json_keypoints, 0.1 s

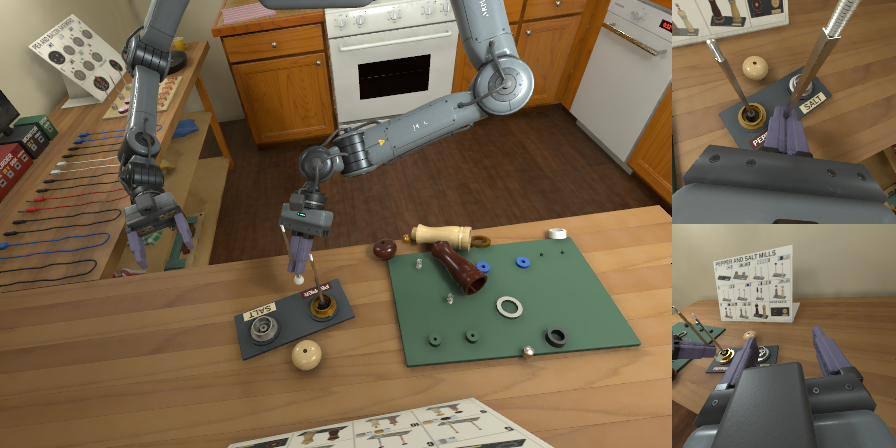R 580 -171 186, 70 69 -18, 70 -71 0, 78. L 505 56 103, 70 -7 -71, -11 -99 0, 5. Base. Camera 898 328 686, -64 -28 -71, -29 95 -11
{"right": {"points": [496.2, -253.6, 207.5, 546.0, -135.8, 186.4, 614.8, -205.6, 186.4]}, "left": {"points": [420.7, 65.5, 187.6, 503.7, 44.0, 102.7, 506.4, 69.0, 102.8]}, "base": [0.0, 0.0, 0.000]}

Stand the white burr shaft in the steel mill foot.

{"right": {"points": [496.2, -253.7, 207.7, 545.8, -135.8, 186.4, 614.7, -205.5, 186.7]}, "left": {"points": [456.9, 30.1, 186.7, 540.3, 11.6, 101.8, 542.4, 31.5, 101.9]}}
